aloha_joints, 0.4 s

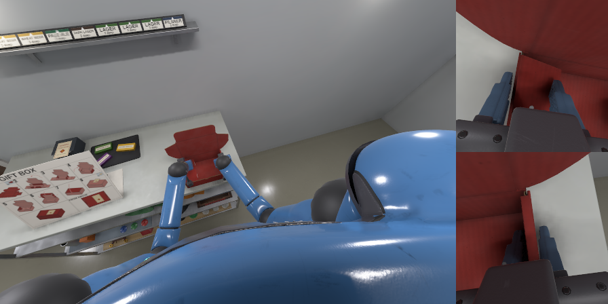R joints -18 1 91 -17 -63 19, 544 -122 26, 54 -10 -84, 2 -99 13, 21. L joints -19 1 100 -9 -67 20, 547 91 77, 57 -5 -82, -1 -100 5, 52. Torso joints 814. Base. Head -17 58. Camera 94 -20 846, 51 -16 -85, -29 -96 0
[-0.324, 0.011, 1.750, -0.150, -1.172, 0.349, 0.55, -0.323, 0.022, 1.587, -0.298, -1.106, 0.335, 0.23, 0.814, 0.000, 0.000, 0.000, -0.298, 1.009]

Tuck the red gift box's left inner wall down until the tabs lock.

[-0.350, 0.024, 1.702, -0.211, -1.159, 0.372, 0.56, -0.324, 0.017, 1.560, -0.318, -1.062, 0.357, 0.23, 0.813, 0.000, 0.000, 0.000, -0.298, 1.009]
